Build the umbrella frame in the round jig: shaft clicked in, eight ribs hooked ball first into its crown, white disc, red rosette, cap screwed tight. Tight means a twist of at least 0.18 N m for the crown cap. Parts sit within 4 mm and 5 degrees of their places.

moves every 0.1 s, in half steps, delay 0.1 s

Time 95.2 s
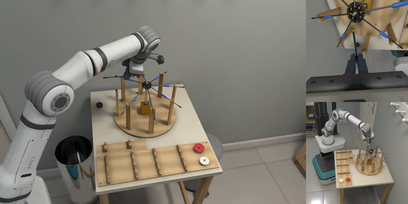C543 R481664461466591525513530406007e438614378

R500544500500490500500
R498520500
R500506500
hold
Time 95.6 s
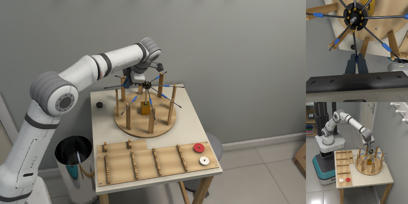C543 R481674461463590522522531408007e440616380

hold
R504508501
R506516501500500498500
R506520500
R502518499500500494500
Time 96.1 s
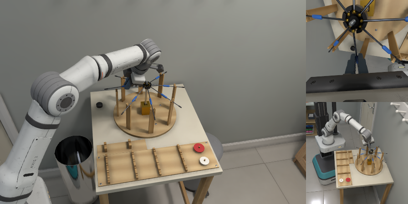C543 R481675461464591522522531408007e440616380

R502516500501500490500
R500510500503500488500
R502508500503500488500
R502508500502500490513
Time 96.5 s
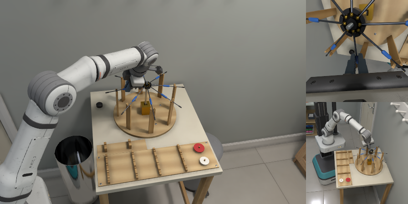C543 R482679461470593523524531408007e439615379

R500504500501500494500
hold
hold
hold
